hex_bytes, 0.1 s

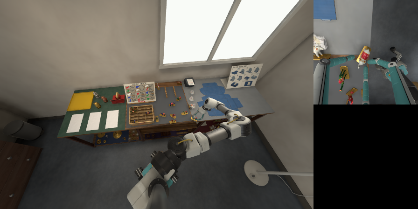R 418 1077 486, -20 98 -7, -36 -14 -92, 36, tips 0 -47 199, 11 6 199, -12 7 200. Base. Head -44 58. Camera 1139, 0 85 53, 100 1 0

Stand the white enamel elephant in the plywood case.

8037FA801800800800CBD800800800800800800800800800800800800800800
